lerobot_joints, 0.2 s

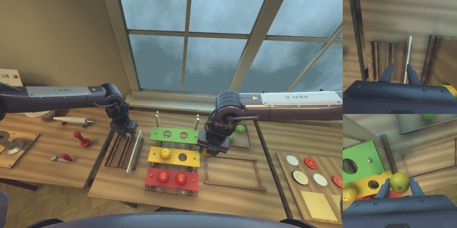R joints 99 44 -113 122 -72 -4 4, 377 -156 176, 1 0 -100, -30 -95 0, 48. L joints 98 39 -124 95 -61 4 -43, 488 218 121, 0 0 -100, -13 -99 0, 36. Torso joints 861. Base. Head 0 50. Camera 133 0 727, 64 0 -77, 0 -100 0
{"right_j1.pos": 98.7, "right_j2.pos": 43.5, "right_j3.pos": -112.9, "right_j4.pos": 122.0, "right_j5.pos": -72.3, "right_j6.pos": -4.0, "right_j7.pos": 4.4, "right_grip.pos": 44, "left_j1.pos": 97.9, "left_j2.pos": 39.3, "left_j3.pos": -123.9, "left_j4.pos": 94.9, "left_j5.pos": -60.6, "left_j6.pos": 3.5, "left_j7.pos": -42.7, "left_grip.pos": 32, "t1.pos": 861.0, "forward.pos": 0.0, "left.pos": 0.0, "turn_left.pos": 0.0, "pan.pos": 0.0, "tilt.pos": 50.0}

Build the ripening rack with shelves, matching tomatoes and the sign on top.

{"right_j1.pos": 97.8, "right_j2.pos": 32.5, "right_j3.pos": -111.6, "right_j4.pos": 119.2, "right_j5.pos": -71.6, "right_j6.pos": -3.1, "right_j7.pos": 6.7, "right_grip.pos": 42, "left_j1.pos": 98.2, "left_j2.pos": 39.5, "left_j3.pos": -123.8, "left_j4.pos": 95.2, "left_j5.pos": -60.8, "left_j6.pos": 3.7, "left_j7.pos": -42.7, "left_grip.pos": 32, "t1.pos": 858.3, "forward.pos": -0.1, "left.pos": 0.0, "turn_left.pos": 0.0, "pan.pos": 0.1, "tilt.pos": 50.0}
